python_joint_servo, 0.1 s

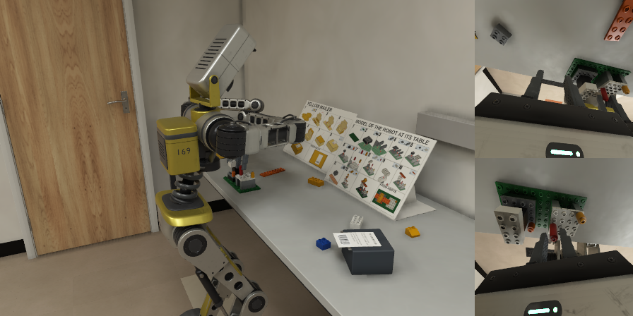R joints 84 -18 -91 88 97 -92 83, 226 152 91, -19 -8 -98, 39 -92 0, 24. L joints 84 73 -87 114 104 -107 43, 303 331 114, -40 0 -91, 1 -100 0, 40. Torso joints 367. Base. Camera -345 -1291 644, 34 89 -32, 93 -37 -4
right.servo_j([1.470, -0.307, -1.586, 1.543, 1.685, -1.608, 1.450])
right.gripper.move(0.024)
left.servo_j([1.473, 1.282, -1.515, 1.982, 1.809, -1.860, 0.753])
left.gripper.move(0.040)
torso.move(0.367)
base.move(0.000, 0.000, 0.000)

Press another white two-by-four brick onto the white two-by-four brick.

right.servo_j([1.480, -0.305, -1.573, 1.547, 1.693, -1.617, 1.453])
left.servo_j([1.472, 1.282, -1.515, 1.982, 1.809, -1.860, 0.753])
